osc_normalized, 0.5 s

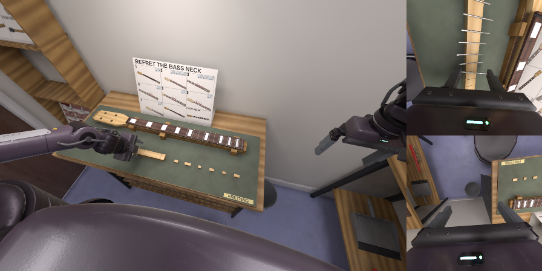R 420 -290 304, 0 0 -100, 0 100 0, 110. L 396 413 50, 41 1 -91, 91 1 41, 59. Base. Head 16 54. Camera 124 22 679, 56 16 -82, 27 -96 0

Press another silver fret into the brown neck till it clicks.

[0.000, -0.003, -0.001, 0.000, 0.000, 0.000, -1.00, 0.002, -0.002, 0.003, 0.000, 0.000, 0.000, 0.10, 0.000, 0.000, 0.000, 0.000, 0.000]
